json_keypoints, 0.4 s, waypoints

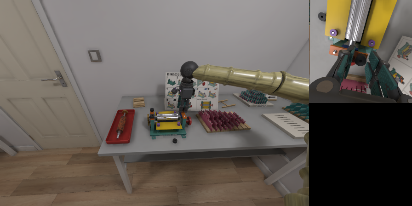R 653 -198 132, 0 0 -100, 100 -1 0, 34. Base. Camera 139 -4 511, 83 -3 -55, -4 -100 0
{"arm": {"points": [653.0, -198.3, 252.5, 625.9, -197.5, 132.4, 680.3, -198.3, 132.5]}, "base": [0.0, 0.0, 0.000]}

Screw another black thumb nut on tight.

{"arm": {"points": [653.7, -198.5, 252.6, 635.3, -218.3, 132.5, 672.0, -178.1, 132.6]}}
